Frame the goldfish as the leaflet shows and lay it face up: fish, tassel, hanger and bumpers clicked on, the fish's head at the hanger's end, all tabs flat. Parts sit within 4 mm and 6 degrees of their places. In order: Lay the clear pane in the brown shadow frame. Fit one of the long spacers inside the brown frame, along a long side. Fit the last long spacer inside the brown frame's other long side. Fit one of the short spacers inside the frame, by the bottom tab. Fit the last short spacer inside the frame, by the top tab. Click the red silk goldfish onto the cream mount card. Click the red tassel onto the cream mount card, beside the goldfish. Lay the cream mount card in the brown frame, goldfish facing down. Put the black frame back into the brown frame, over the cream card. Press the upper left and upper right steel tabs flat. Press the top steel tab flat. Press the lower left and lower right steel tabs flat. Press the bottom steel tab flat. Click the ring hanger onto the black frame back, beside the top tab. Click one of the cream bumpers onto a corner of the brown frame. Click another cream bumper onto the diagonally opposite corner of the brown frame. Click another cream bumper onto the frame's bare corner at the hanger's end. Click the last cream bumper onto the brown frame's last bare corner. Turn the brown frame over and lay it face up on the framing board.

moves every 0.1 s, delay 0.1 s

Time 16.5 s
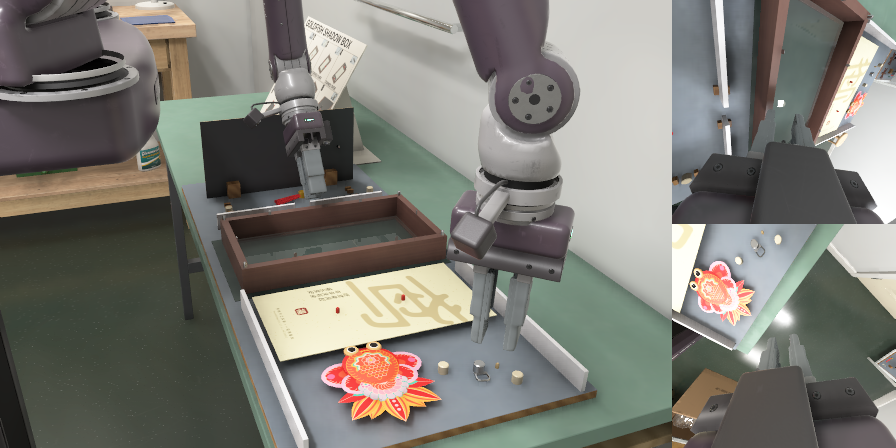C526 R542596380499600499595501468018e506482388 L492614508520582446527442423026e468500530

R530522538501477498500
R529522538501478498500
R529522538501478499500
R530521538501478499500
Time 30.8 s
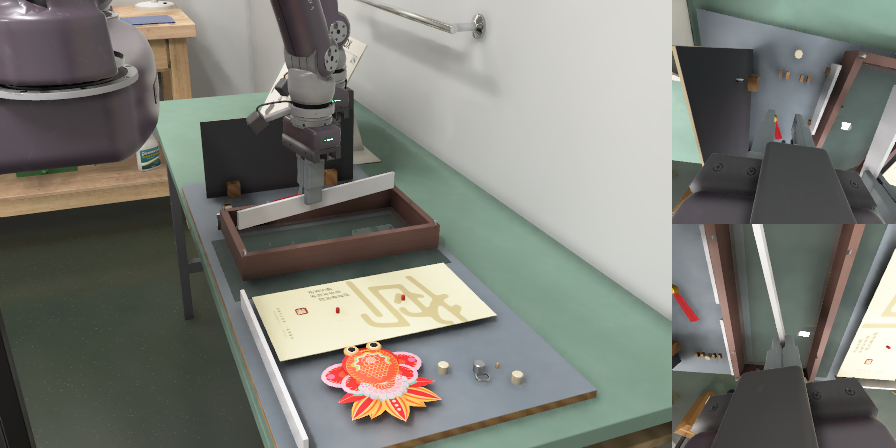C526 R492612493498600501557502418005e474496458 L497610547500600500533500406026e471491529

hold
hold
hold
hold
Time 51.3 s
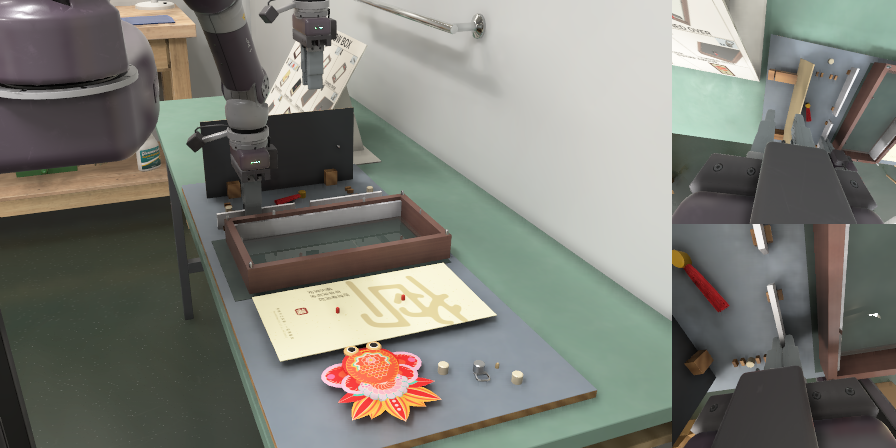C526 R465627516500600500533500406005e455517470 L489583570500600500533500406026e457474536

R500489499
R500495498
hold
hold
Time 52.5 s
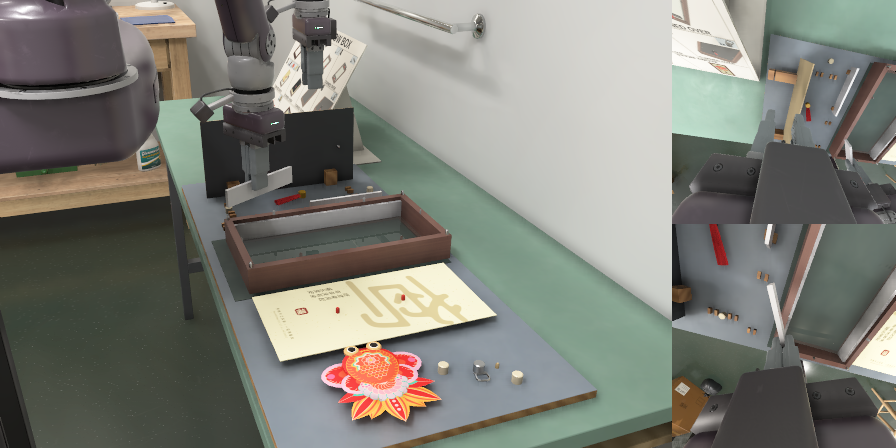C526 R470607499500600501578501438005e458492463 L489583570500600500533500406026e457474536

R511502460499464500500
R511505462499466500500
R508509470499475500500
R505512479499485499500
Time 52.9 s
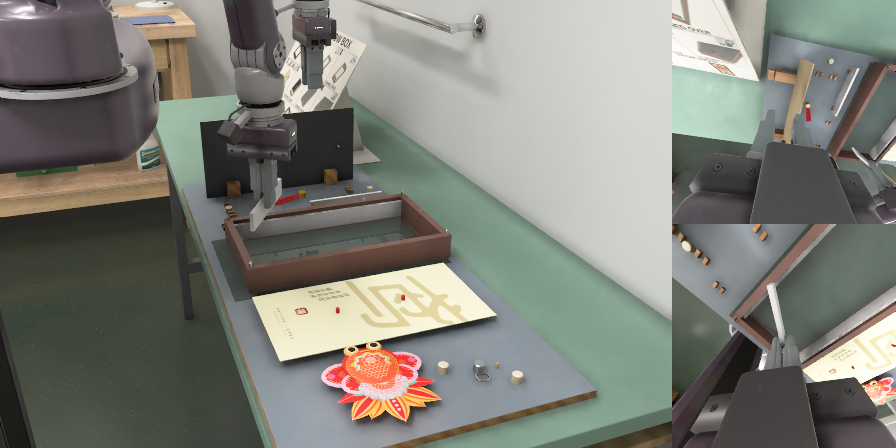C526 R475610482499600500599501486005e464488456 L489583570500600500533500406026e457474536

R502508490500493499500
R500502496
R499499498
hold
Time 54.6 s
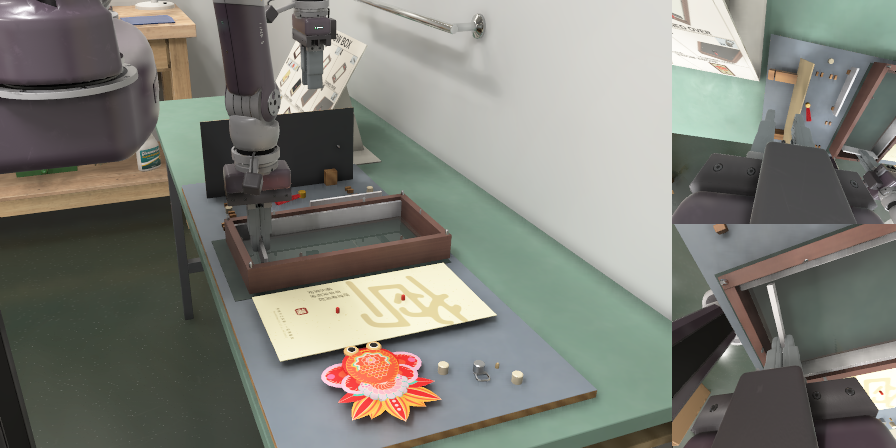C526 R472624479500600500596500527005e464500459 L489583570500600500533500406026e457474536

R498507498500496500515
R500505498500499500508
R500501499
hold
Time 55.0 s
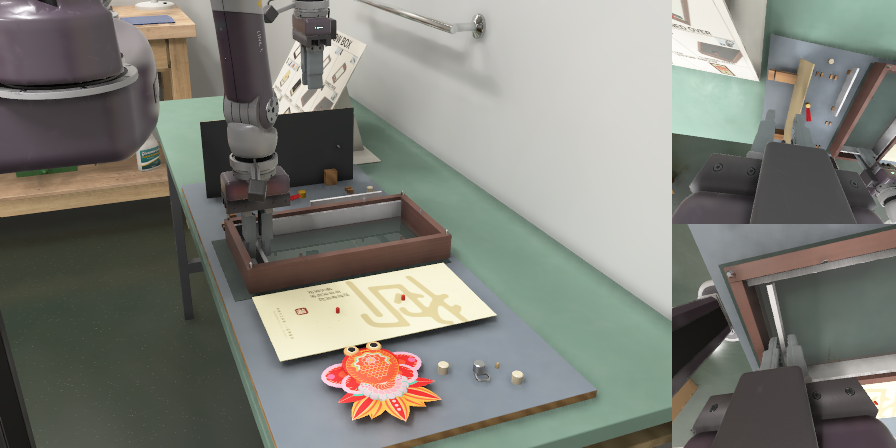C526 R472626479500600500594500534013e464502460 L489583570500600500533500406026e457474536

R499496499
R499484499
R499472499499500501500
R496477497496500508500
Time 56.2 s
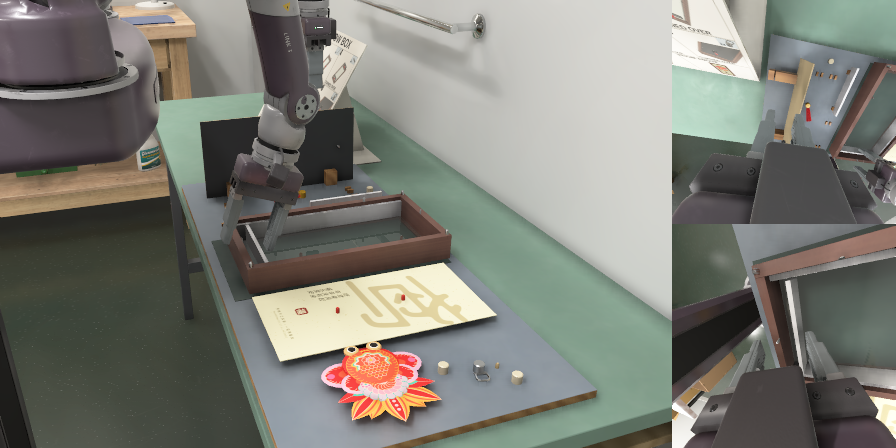C526 R467624477468594488589534531060e472507459 L489583570500600500533500406026e457474536

R492505496
R490499495
R489499494
R490499495
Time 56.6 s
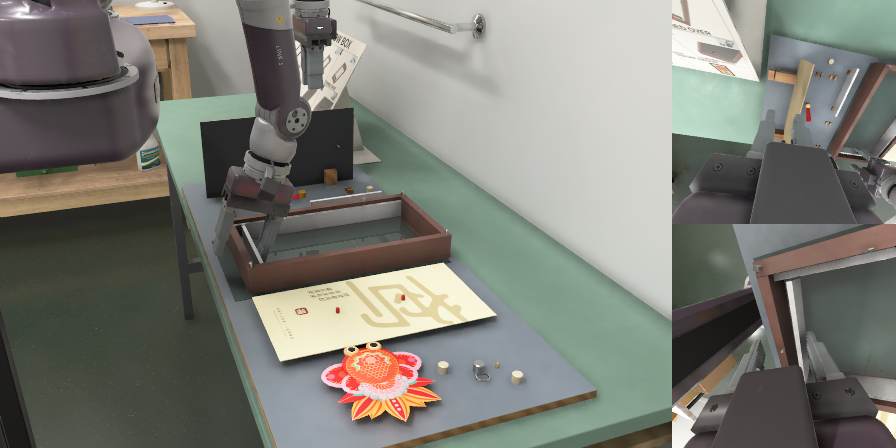C526 R463626476468594488589534531060e471507459 L489583570500600500533500406026e457474536

R491499496
R498497498
R505492501
R507477502
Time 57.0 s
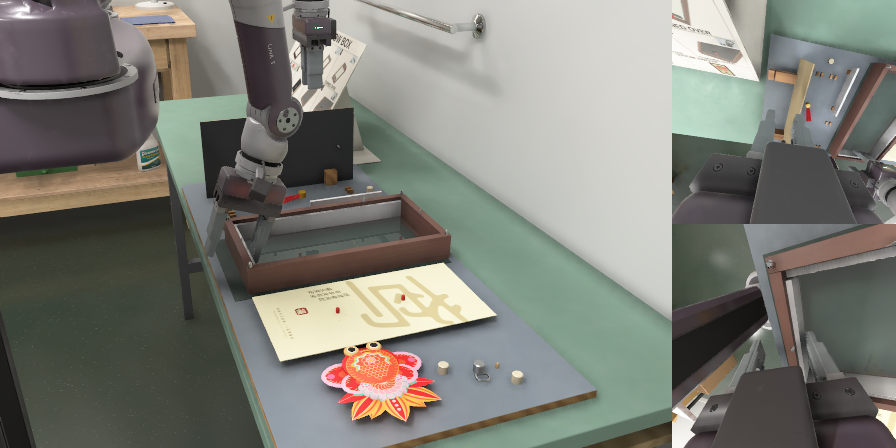C526 R462625475468594489589534531060e469506459 L489583570500600500533500406026e457474536

R505466502
R502475501
R500490499
hold
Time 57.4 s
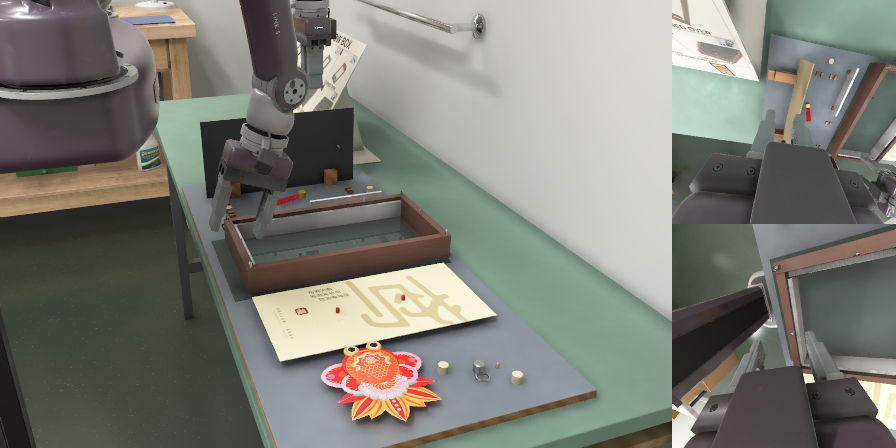C526 R464615476468594489589534531060e470497457 L489583570500600500533500406026e457474536

hold
L504506480500500500492
L508513461
L510516452
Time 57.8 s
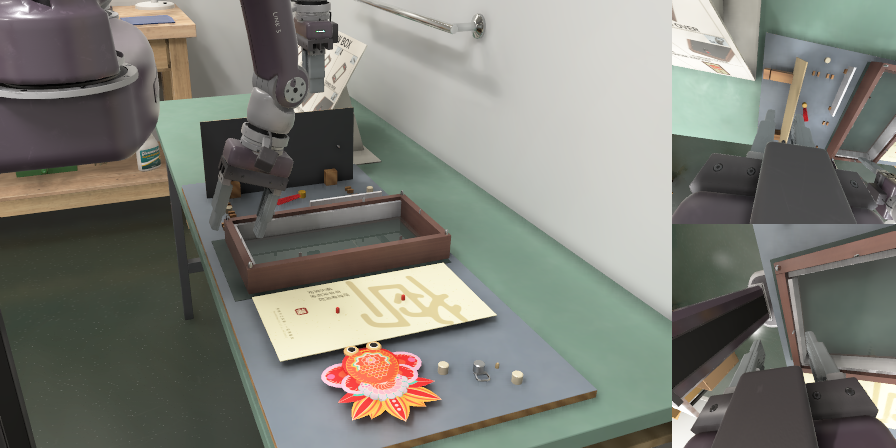C526 R464615476468594489589534531060e470497457 L490585565500600500533500406018e458474535

L510516453
L509517453
L509518454
L509521457
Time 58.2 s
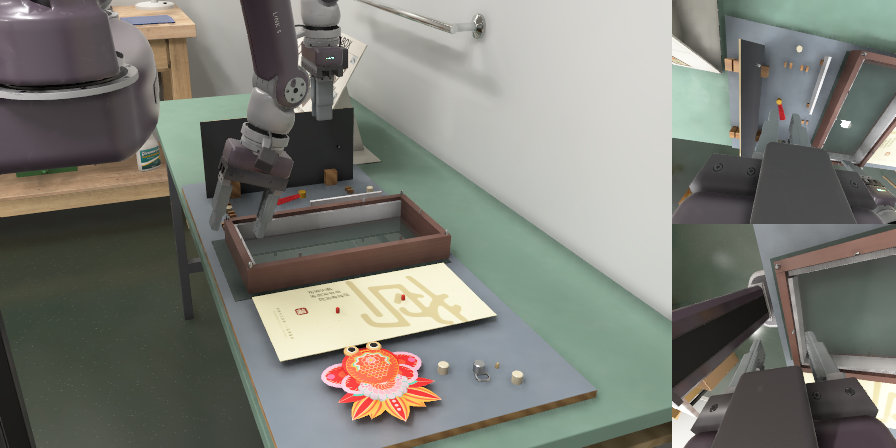C526 R464615476468594489589534531060e470497457 L494593545500600501533501406018e465475526

L508527460
L506534466
L505538475
L502536485
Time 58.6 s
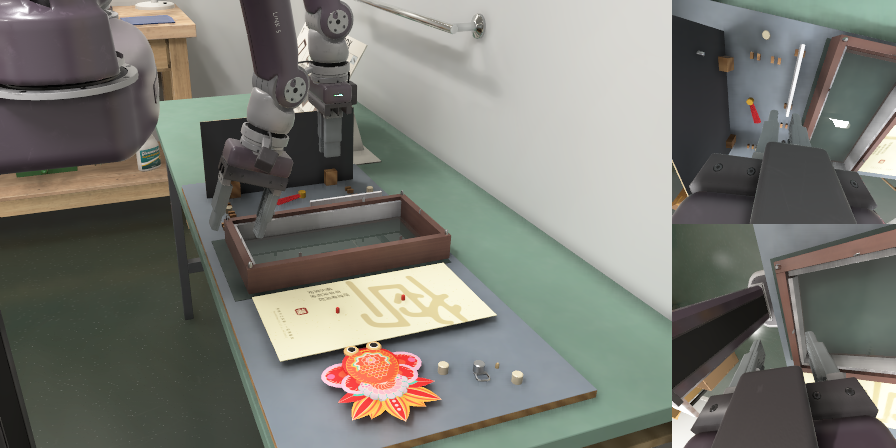C526 R464615476468594489589534531060e470497458 L498606530499600501533501406018e473483518

L500528492
L500515497
L500504499
hold
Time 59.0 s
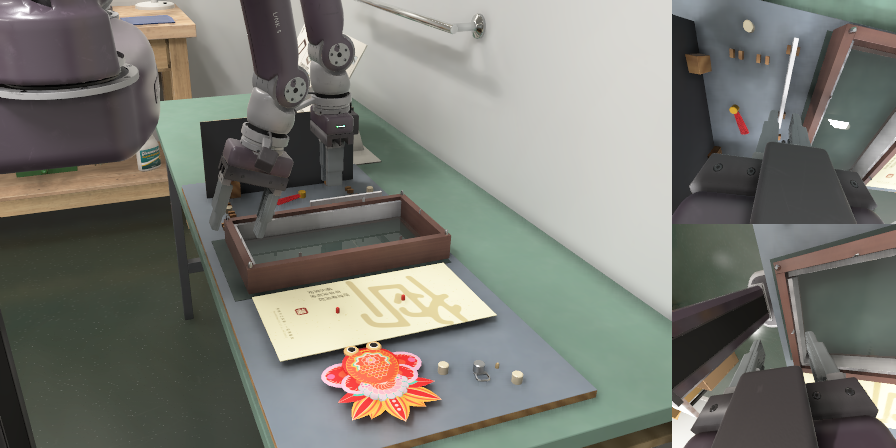C526 R464615476468594489589534531060e469497458 L498616527500600500533500406018e477493517

hold
hold
L508509503
L516519506
L514524505
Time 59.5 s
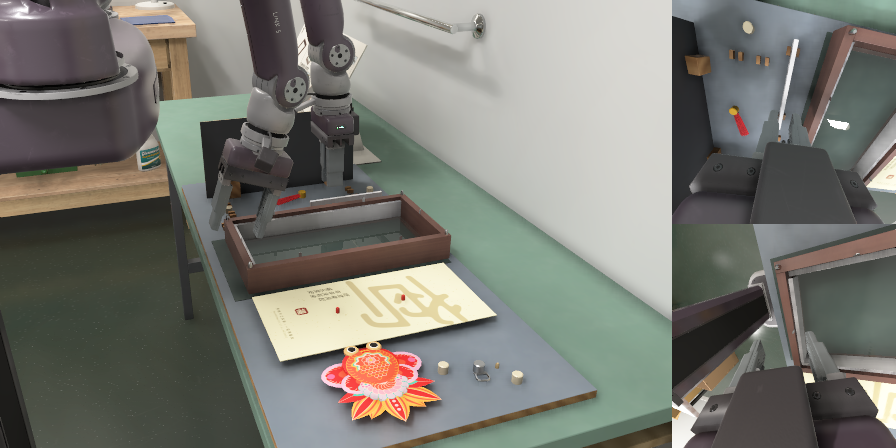C526 R464615476468594489589534531060e469497458 L501619528500600500533500406018e479498517

L506522502
L501515500
L500508499
hold
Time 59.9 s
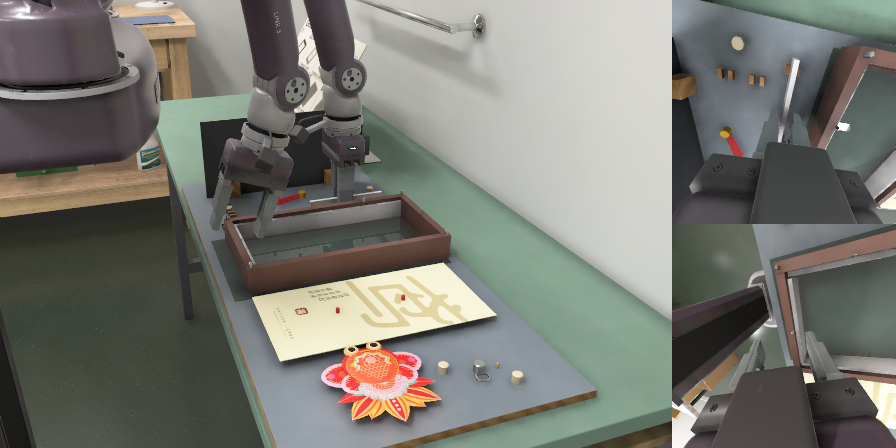C526 R464615476468594489589534531060e469497458 L503627529499600500533500406018e480505518

hold
hold
L499499499500500500482
hold
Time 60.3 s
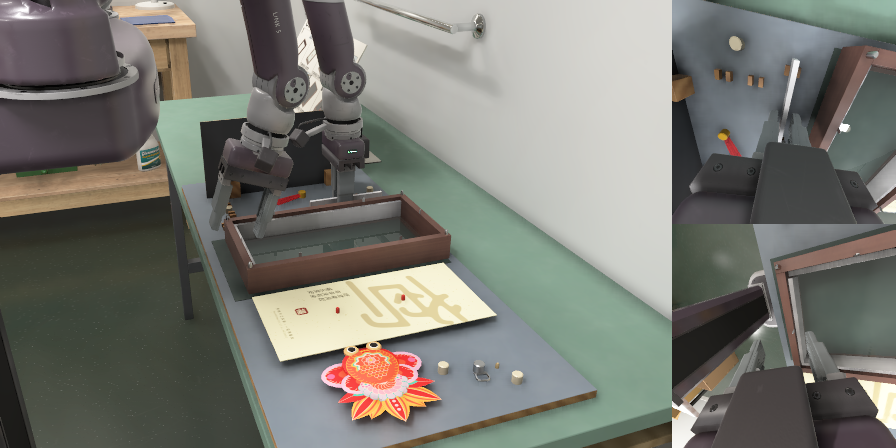C526 R464615476468594489589534531060e469497458 L504628529500600500533500406018e480506518

hold
hold
L500495499
L500487499
L500486499
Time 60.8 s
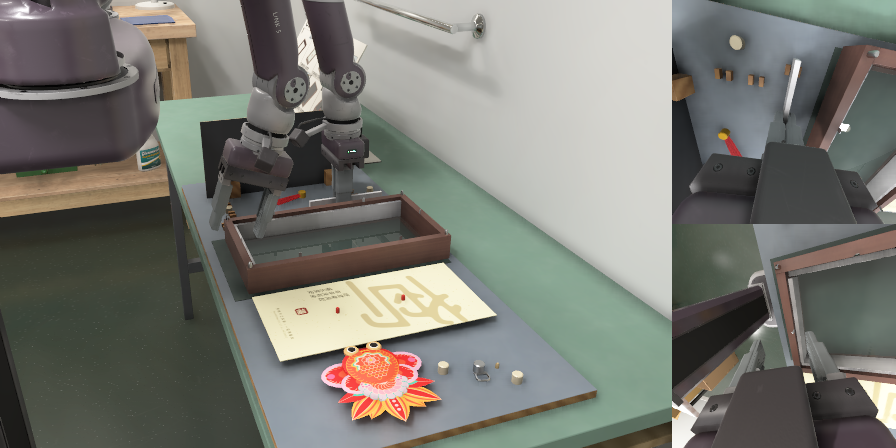C526 R464615476468594489589534531060e469497458 L504626529500600500533500406005e479504518

L499492499
hold
hold
hold
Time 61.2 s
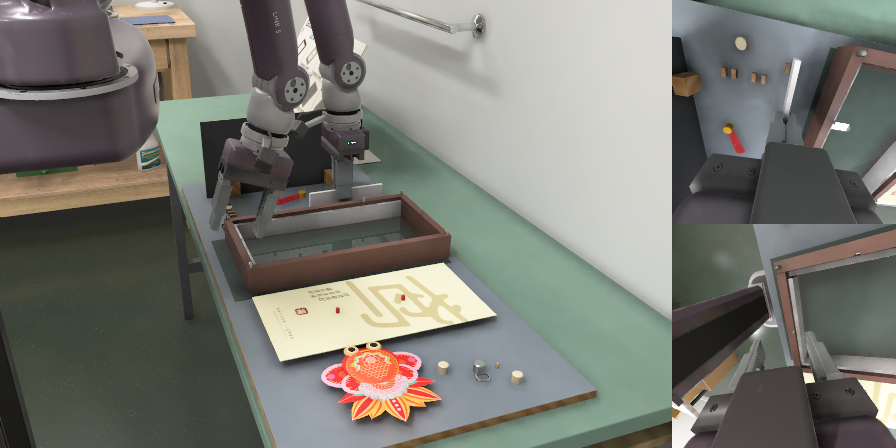C526 R464615476468594489589534531060e469497458 L503624529500600500533500406005e479503518

hold
R513491493497512496500 L503479495500501500500
R528484488494524492500 L507461490500505500500
R536486485494532490500 L511461483500517500500
R538494484494536489500 L514472477500528500500
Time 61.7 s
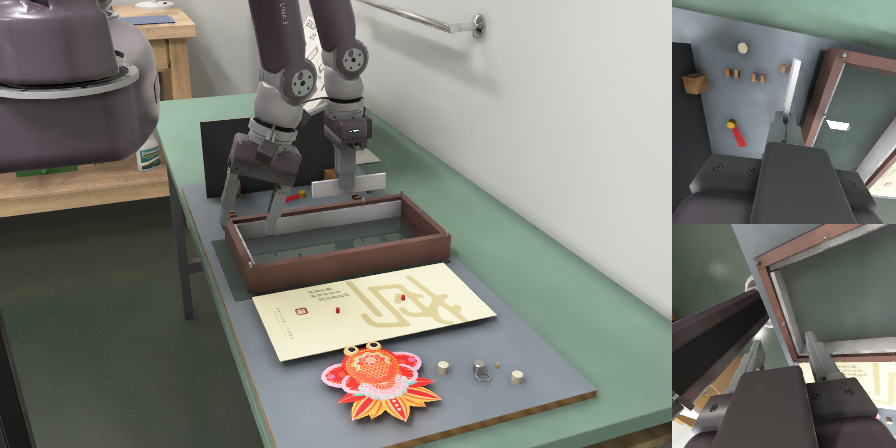C526 R471611473472596490596528508060e474491454 L506614527500600500527500404005e479492514

R539498484494539488500 L518482474500534501500
R538499485494539488500 L520489472500535501500
R538499485496539489500 L521494470500535500500
R539499485497539490500 L521498470500534499500
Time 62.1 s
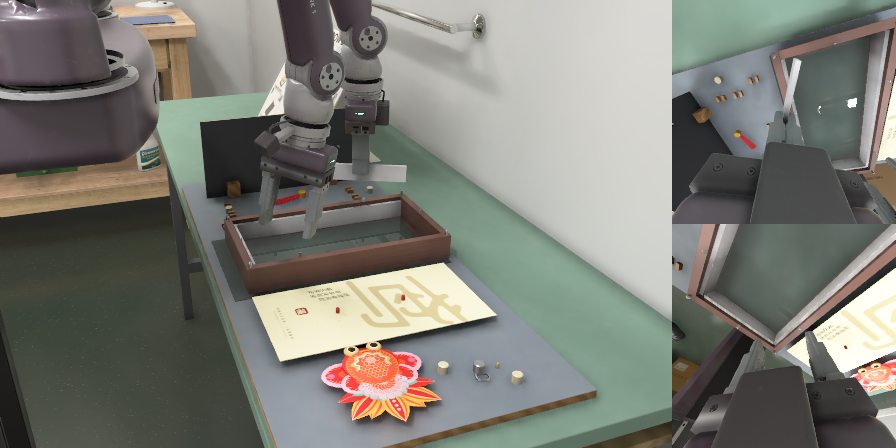C526 R488610466484599495587512453060e482489448 L514607516499600500478500403005e481490505

R539499485499540490500 L521501470500534499500
R537500485500539490500 L520504471500533500500
R531499487500532492500 L515509477500525500500
R523499490500524494500 L510511485499515499500
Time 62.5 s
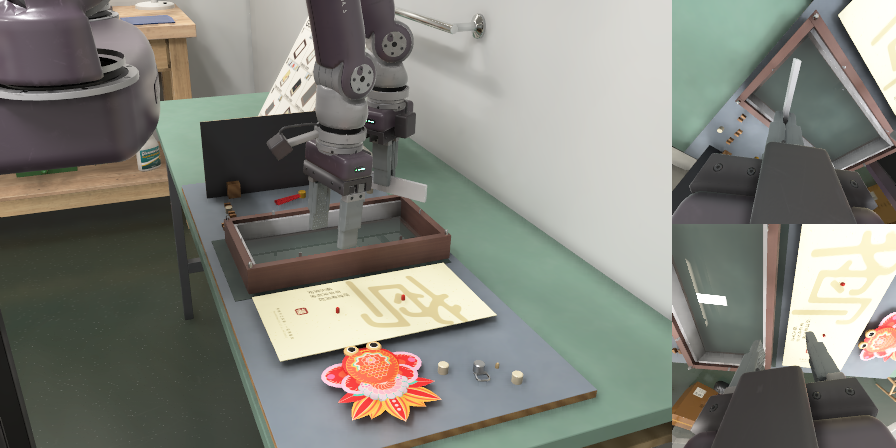C526 R503610461494600499553502416060e487488444 L522608505499600501438500422005e484493498

R512499495500514496500 L504508492499507499500
hold
R500499499 L499499500
hold
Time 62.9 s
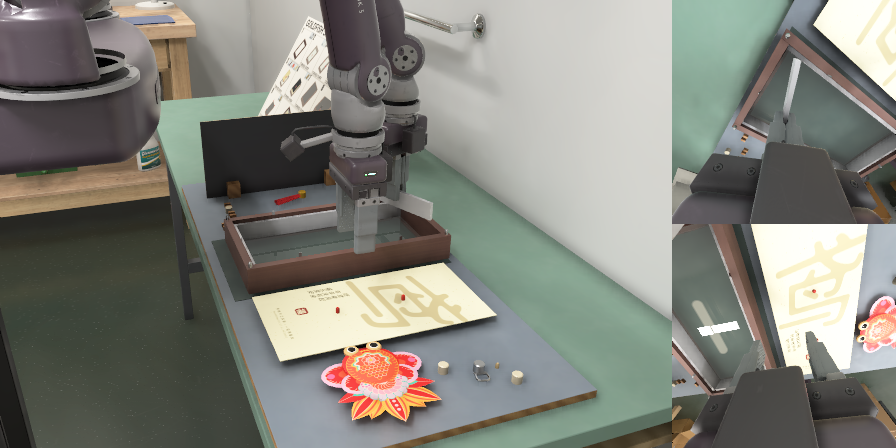C526 R509610458499600500533500405060e489488442 L525612501500600500427500432005e485497496

hold
hold
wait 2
L498500500
hold
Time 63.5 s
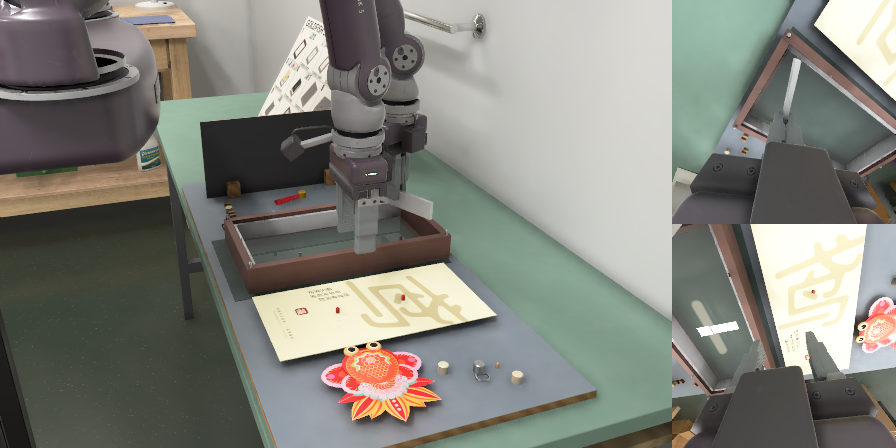C526 R509610458500600500533500406060e490488441 L525612501500600500427500431005e485497496

L499499500
hold
hold
L499511501
L498523502
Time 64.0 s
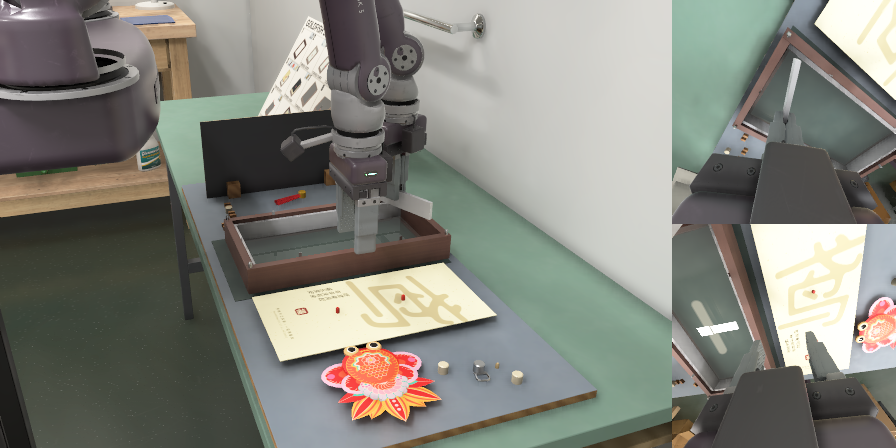C526 R509610458500600500533500406060e490488441 L525613501500600500427500431005e486499496

L498525502
L500520501500501499500
L502512501500507499500
L505505502501514499500
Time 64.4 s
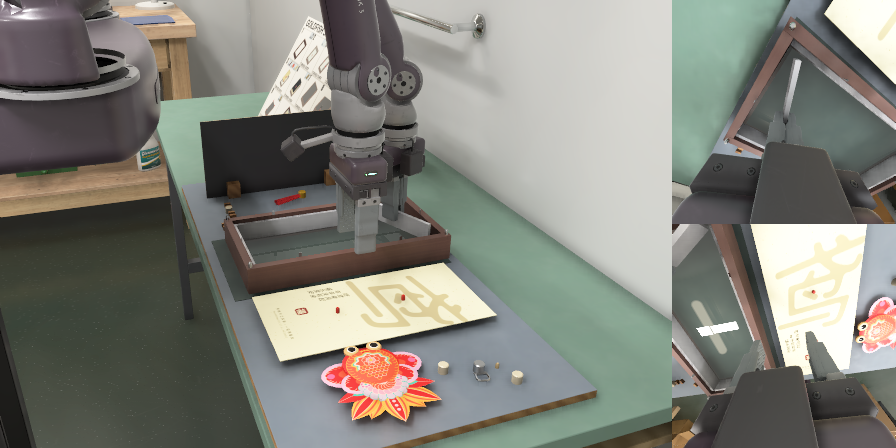C526 R509610458500600500533500406060e490488441 L525622502500600500426500433005e486506497

L507501503501518500500
L508500503500519500500
L508501503500519500500
L507502503500517499500
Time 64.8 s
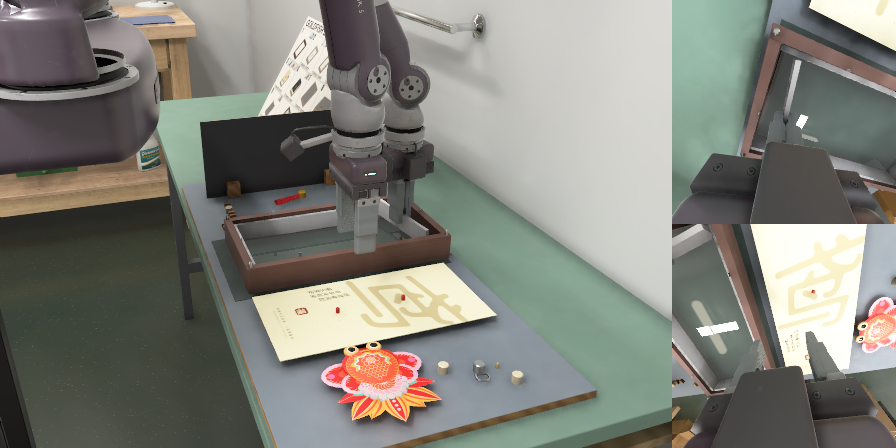C526 R509610458500600500533500406060e490488441 L529623504500600500409500458005e487511497

L503505501500510499500
L501506500500503499515
L499505499500501500508
hold
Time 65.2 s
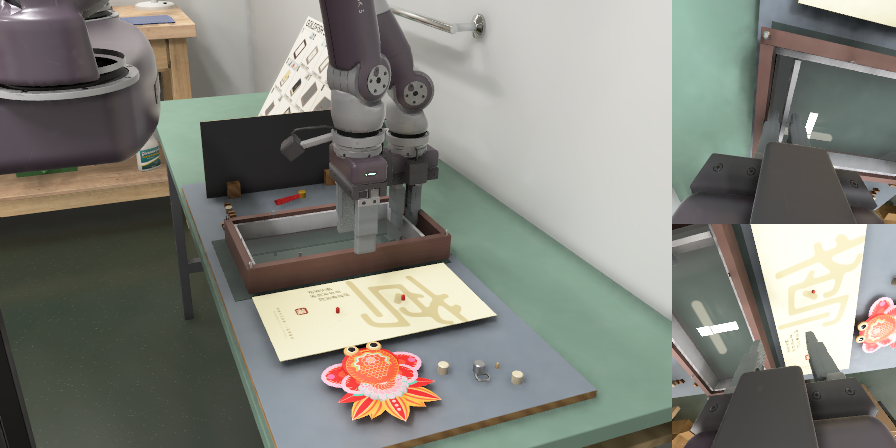C526 R509610458500600500533500406060e490488441 L530626504500600500406500467020e487515497

hold
hold
L499499500
hold
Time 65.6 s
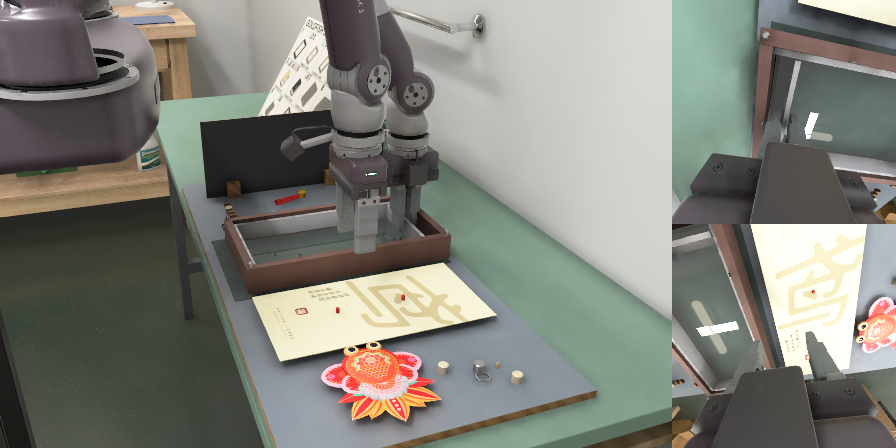C526 R509610458500600500533500406060e490488441 L530626504500600500406500467013e487515497

hold
L499496500
L499484500
L500472500501500498500
L504476501504500491500
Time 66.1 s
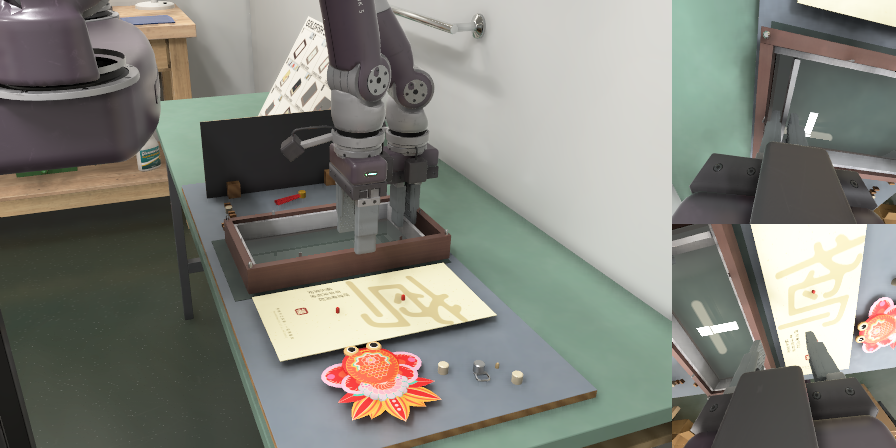C526 R509610458500600500533500406060e490488441 L530624504500600500406500467013e487512498

L507487503507499484540
L507495503507499483540
L506497502505500486535
L506499501504501488500
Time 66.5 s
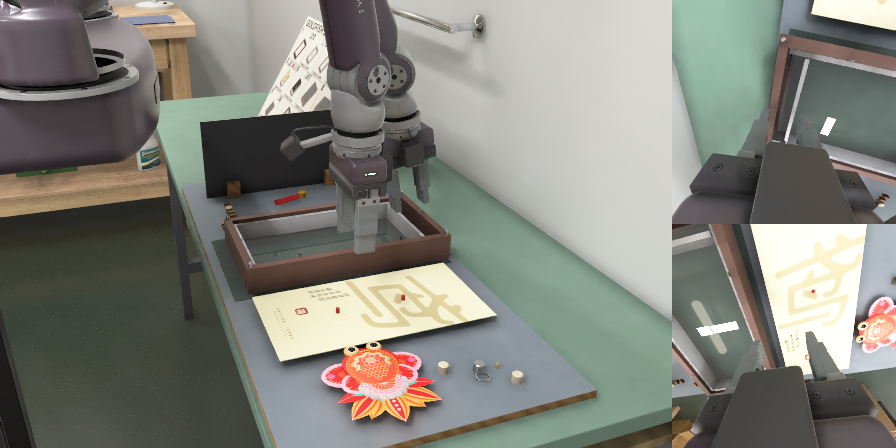C526 R509610458500600500533500406060e490488441 L532617505519598508408520467053e485502496

L504500500503501490500
L500504499502500494500
L499510499
L499520500
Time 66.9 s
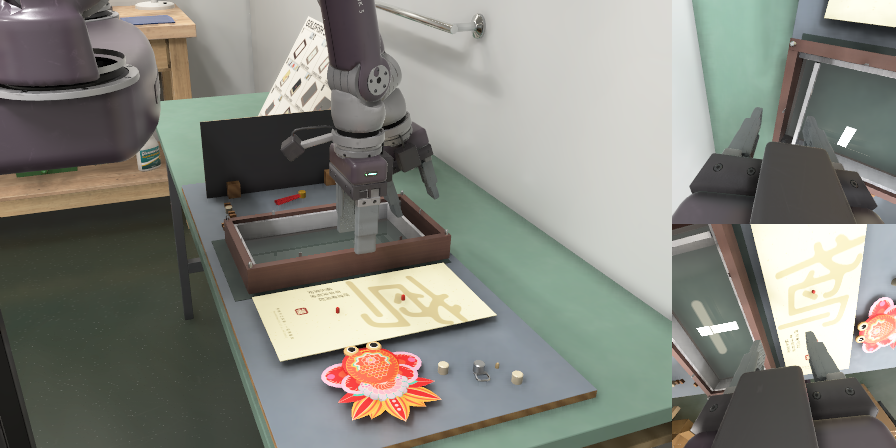C526 R509610458500600500533500406060e490488441 L534618506532594511412534468060e480505494

L502523501
L505513502
L508503503
L509499504
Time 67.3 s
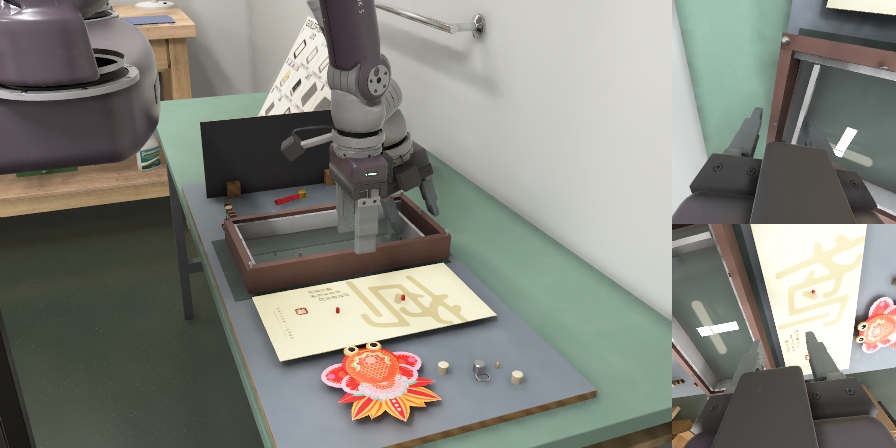C526 R509610458500600500533500406060e490488441 L536626506532594512412534468060e482513495

L508499503
L509498503
L506498502
L498496500
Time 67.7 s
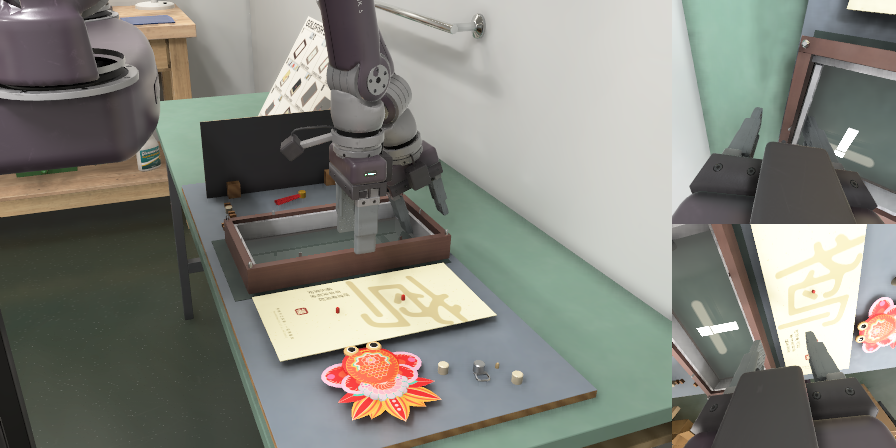C526 R509610458500600500533500406060e490488441 L540626508532594512412534468060e485513496

L492488498
L492472497
L494466497
L496478497
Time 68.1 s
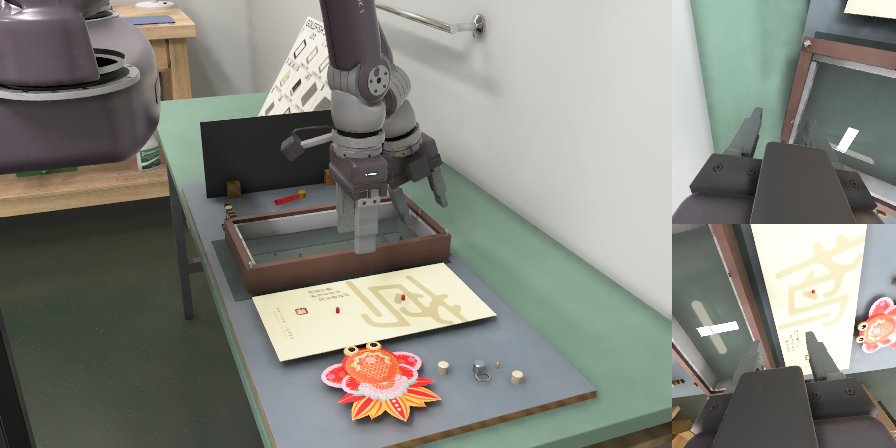C526 R509610458500600500533500406060e490488441 L539618507533594512412535468060e482504495

hold
hold
hold
R507502481500493500460
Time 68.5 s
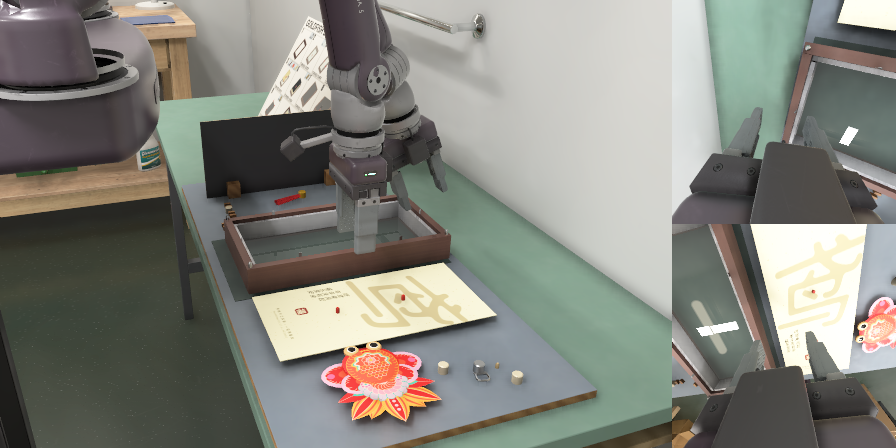C526 R509610458500600500533500406060e490488441 L538615507532594512412535468060e482502495

R514505463500486500460 L497497497499498500460
R518507455501483500460 L491492482496490500460
R519506454500483500480e511503483 L484487466493481501461e495484480
R519506453500483499500e518506469 L479491457490473501500
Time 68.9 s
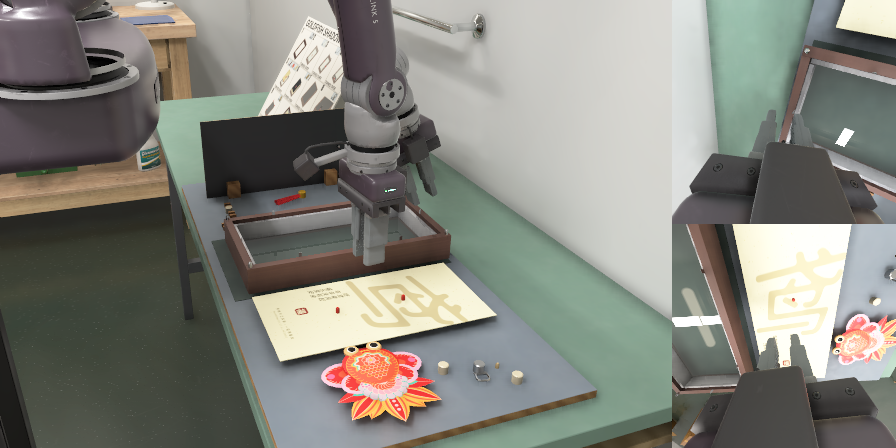C526 R514612446499600500548501412014e495489433 L537614504532594511414534462020e481501493

R518506454500483499500e516507466 L477499453489469501500e497496485
R518507454500482500500 L475504451489467502500
R519506455499482500500 L475504451489467502500
R519506455499483499500 L475505452489467502500
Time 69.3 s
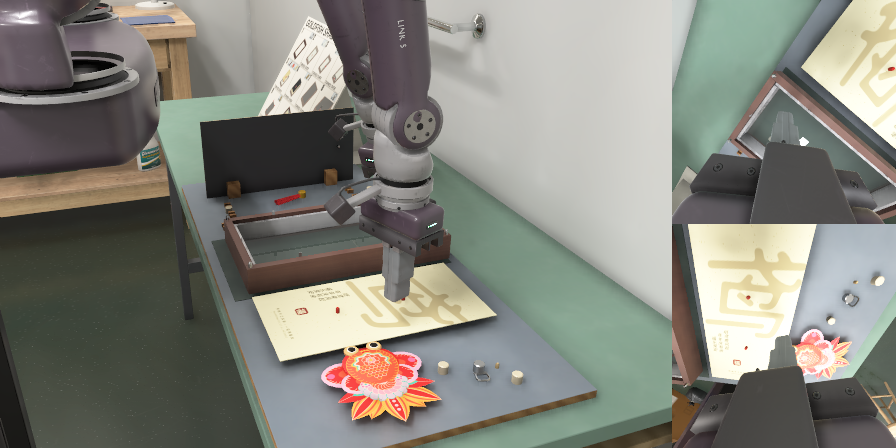C526 R522616426499600501569501427000e502492419 L528612485526596510439524425000e478497481

R519506455499483499500 L475506452490466503500
R519506455499483499500 L475505452491466503500
R519506457499483499500 L475505452491466503500
R515505464499486499500 L475505452491466503500
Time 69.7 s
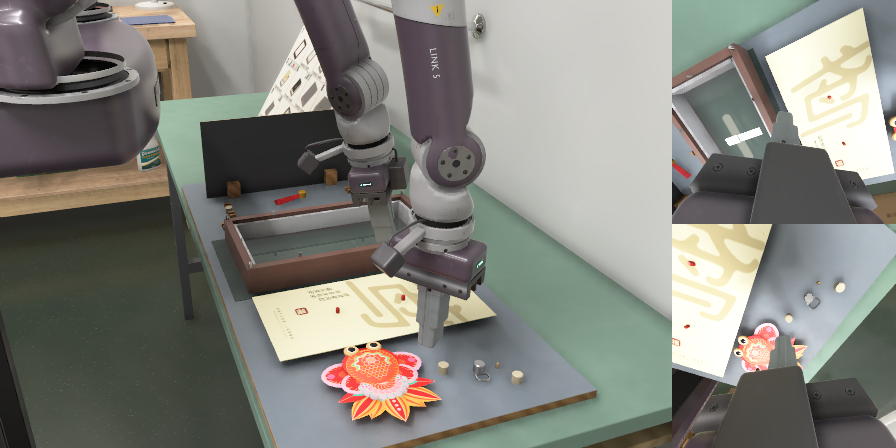C526 R532619404499600501586501450000e508497401 L517615462518598508488510401000e472499466

R511503473499490499500 L476505452492466503500
R506501485499494499500 L476505453493466503500
L475505453493465504500
L475505452493465504500
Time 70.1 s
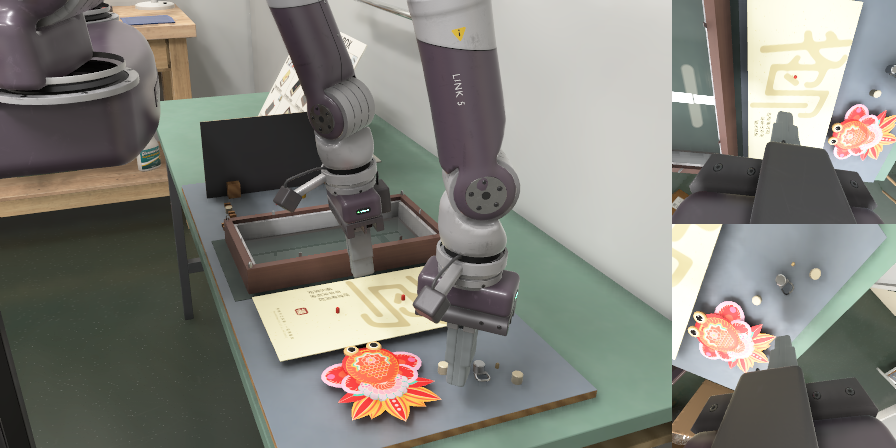C526 R536621394500600500592500461000e509498396 L507617442511599505538501408000e467502454

L475505453494466504500
R499498501500500500500 L476504453495466504500
L477504454496466504500
R499499500 L480504461496471504500
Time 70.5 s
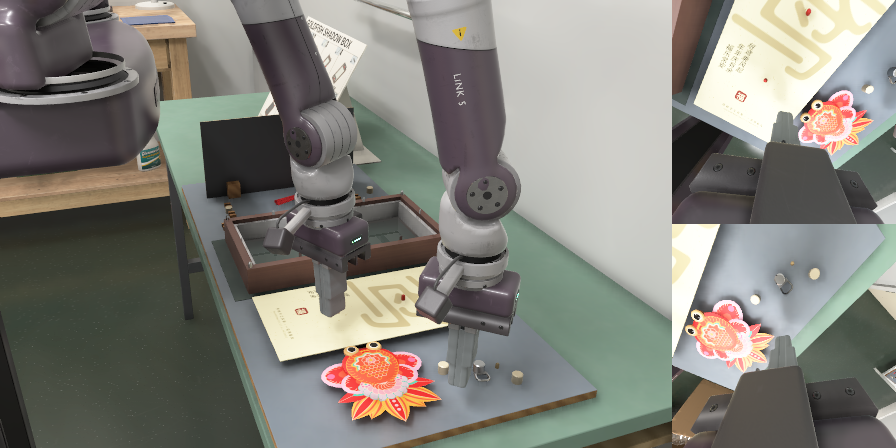C526 R536621395500600500592500461000e509498396 L499619424505600503575498433000e464505446

L484503471497479503500
L491501484498489502500
hold
hold
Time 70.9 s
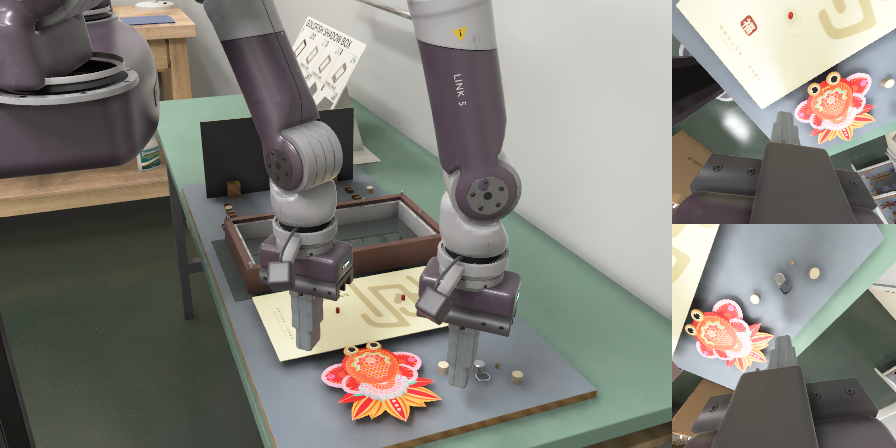C526 R536621394500600500592500461000e509498396 L493620411500600501592500460000e461508439

hold
hold
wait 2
R499498501 L498500501
R499498502
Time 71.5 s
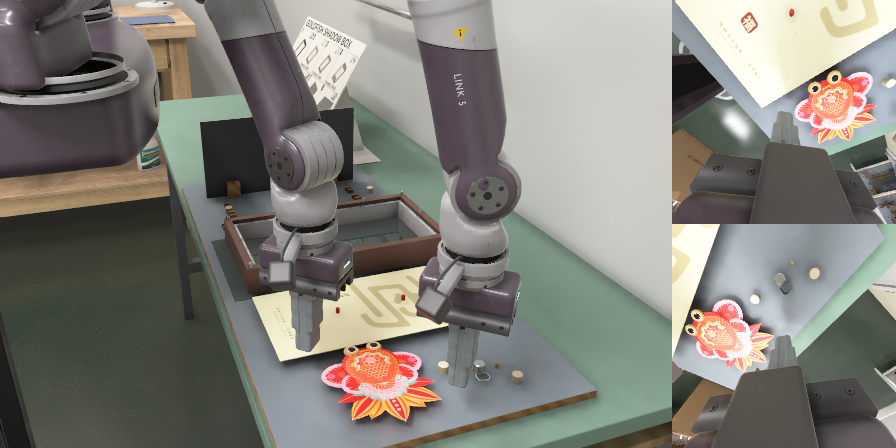C526 R536621394500600500592500461000e509498396 L493620411500600500592500461000e461508439

hold
L499499501
hold
L499499501500499500500
R497505501 L501505502
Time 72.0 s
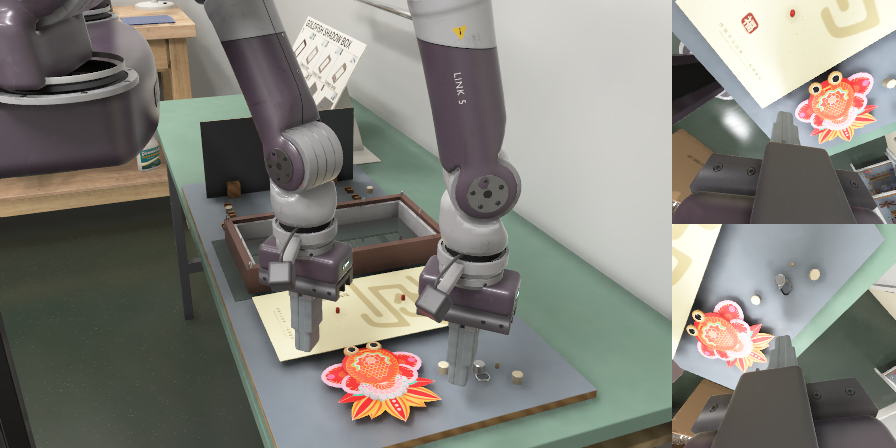C526 R536620395500600500592500461000e509498396 L493620411500600500592500460000e461508439

R495515502500499500500 L506515504500499500500
R495521502 L507521504
R497520502 L504520502
R497513501 L501514501
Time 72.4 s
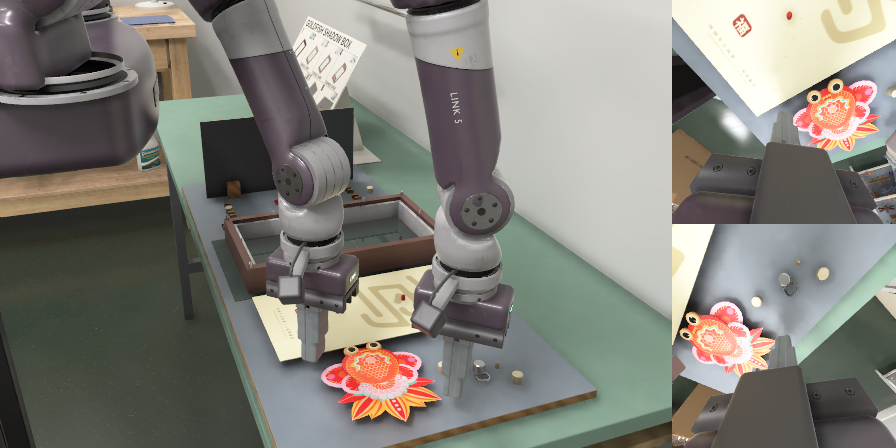C526 R535627395499600500593501462000e511505396 L495627413499600500592501462000e463516440

R496504501 L501505500
R495499502 L501500500
R495499502 L502499499
R496498502 L502498499
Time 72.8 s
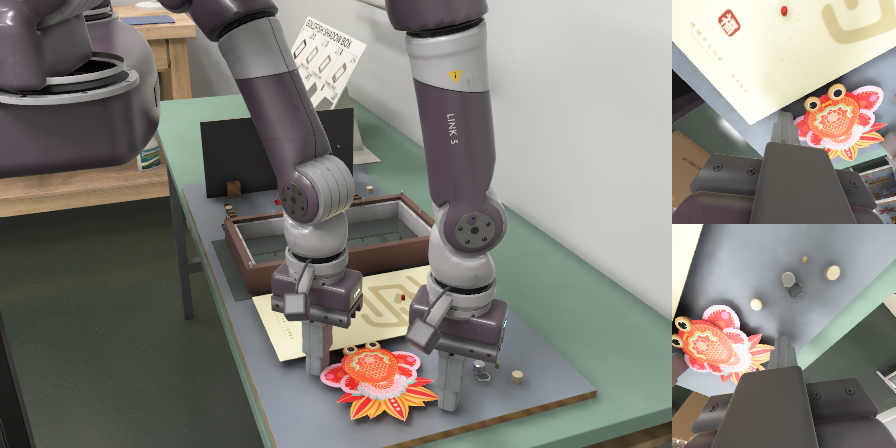C526 R534630396500600500593500462000e510506397 L496630412499600500592501462000e463518440

R496496501 L502495499
R496489502 L502487500
R496478504 L502476502
R496477505500503501500 L504474507499503499500
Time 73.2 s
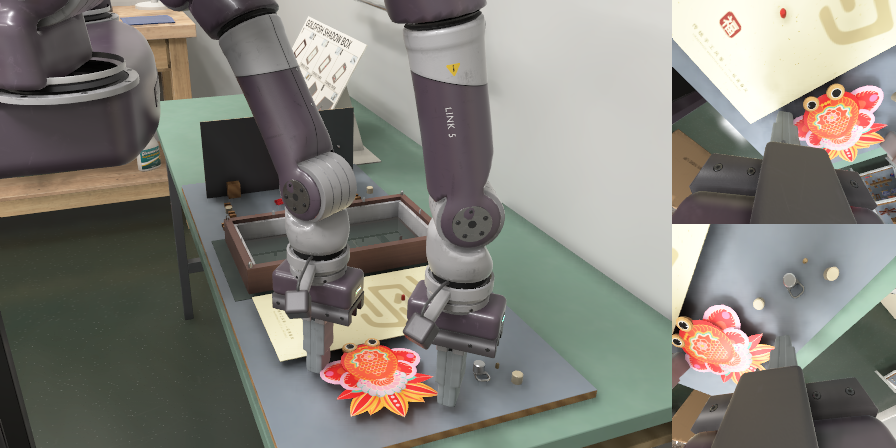C526 R534628396501600500593499462000e510504397 L496628413499600501592501462000e463517440

R494485503500509501500 L506483514500509499500
R493494503500514501500 L509493519500514499500
R493499505500517501500 L512497522500516499500
R492500507500518502500 L513498524500517499500e507498516
